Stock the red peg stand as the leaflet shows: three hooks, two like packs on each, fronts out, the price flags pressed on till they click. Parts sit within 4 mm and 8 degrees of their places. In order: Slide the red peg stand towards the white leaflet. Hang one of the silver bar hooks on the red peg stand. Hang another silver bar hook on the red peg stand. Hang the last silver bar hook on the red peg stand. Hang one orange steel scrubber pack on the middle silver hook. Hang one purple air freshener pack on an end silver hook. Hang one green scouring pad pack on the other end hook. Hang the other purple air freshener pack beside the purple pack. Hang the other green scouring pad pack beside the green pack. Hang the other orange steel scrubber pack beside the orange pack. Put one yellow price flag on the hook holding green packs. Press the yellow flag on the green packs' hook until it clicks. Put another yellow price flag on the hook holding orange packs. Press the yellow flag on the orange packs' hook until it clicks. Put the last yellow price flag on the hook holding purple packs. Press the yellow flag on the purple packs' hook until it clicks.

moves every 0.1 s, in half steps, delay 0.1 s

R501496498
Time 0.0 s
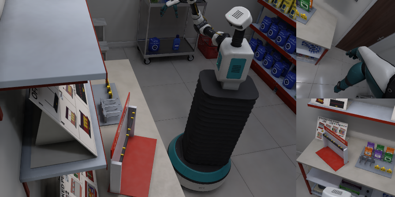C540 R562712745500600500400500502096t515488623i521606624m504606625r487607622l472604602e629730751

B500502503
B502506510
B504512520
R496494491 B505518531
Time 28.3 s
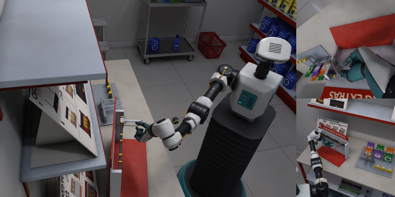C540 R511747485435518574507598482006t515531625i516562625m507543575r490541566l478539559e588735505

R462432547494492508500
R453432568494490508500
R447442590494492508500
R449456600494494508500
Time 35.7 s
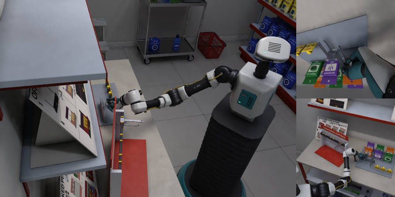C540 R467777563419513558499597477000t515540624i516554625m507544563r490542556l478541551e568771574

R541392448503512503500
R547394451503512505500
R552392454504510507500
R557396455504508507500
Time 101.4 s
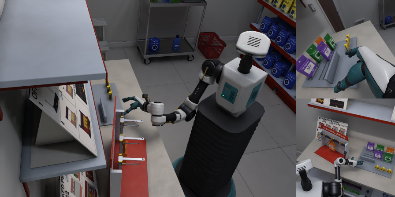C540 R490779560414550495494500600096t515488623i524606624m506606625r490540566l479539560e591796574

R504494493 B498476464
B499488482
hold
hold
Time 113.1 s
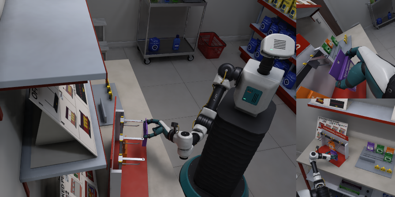C540 R523766497408538502501499600082t515499624i524596625m506596625r490542557l478541552e610778529

R465496501
R467496500
R475496500
R482496501
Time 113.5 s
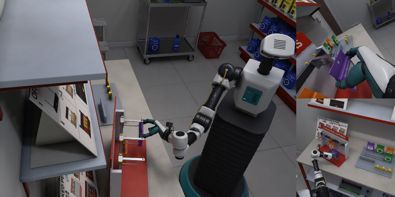C540 R517766497408539503502499600082t515499624i524596625m506596625r490542557l478541552e605775528

R482502501
R479504499
R471502499
R465498501
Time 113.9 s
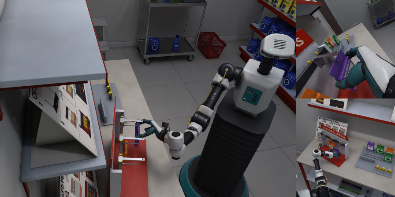C540 R512767497408539503502499600082t515499624i524596625m506596625r490542557l478541552e602773528

R457496501
R456494499
R459494500
R467494500
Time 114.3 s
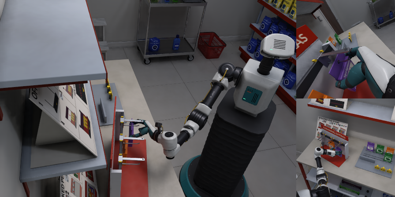C540 R504767496408539503503499600082t515499624i524596625m506596625r490542557l478541552e597768527

R477494500
R490496501
R498500500
R502506501
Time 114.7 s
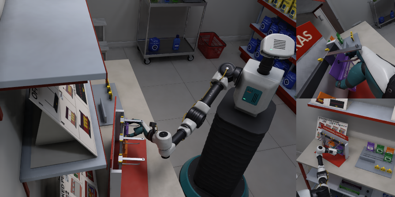C540 R498767496408539503503499600082t515499624i524596625m506596625r490542557l478541552e594764526

hold
hold
Rt498508501i500496500
hold
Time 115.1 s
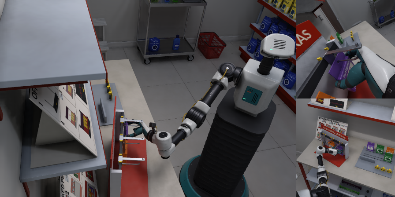C540 R498768496408539503502499600082t516499624i524596625m506596625r490542557l478541552e594764526

hold
Rt499504500i500498500m500498500
Rt500500499i500500501m499500500
Rt500498500i500502500m500502500
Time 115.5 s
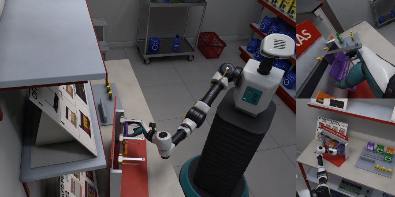C540 R498768496408539503502499600082t516499624i525596625m507596625r490542557l478541552e594764526

Rt500496500i500504500m500504500
Rt500490499i499507500m500510500r500500502l500500502
Rt499490499l501499504
Rt499494499i499505499r500498506l500499503
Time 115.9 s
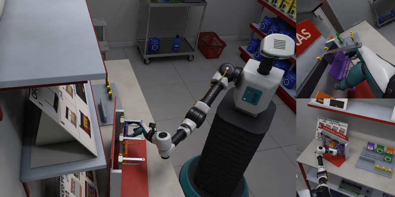C540 R498768496408539503502499600096t516491623i524603625m506604625r490542558l478541553e594764526

Rl501498503
Rr500500503l501498503
Rr500500502l501499503
Rr500500502
